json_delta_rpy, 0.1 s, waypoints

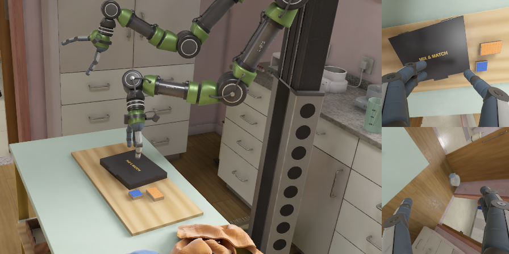R 756 -208 341, 77 -1 -64, 62 -23 75, 126, tips 0 -75 146, 12 74 147, -12 74 147. L 546 182 126, 0 0 -100, -14 99 0, 72, tips 0 45 146, 12 -44 147, -12 -44 147. Camera 681 1605 871, -21 -89 -41, -98 19 9

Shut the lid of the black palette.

{"done": true}
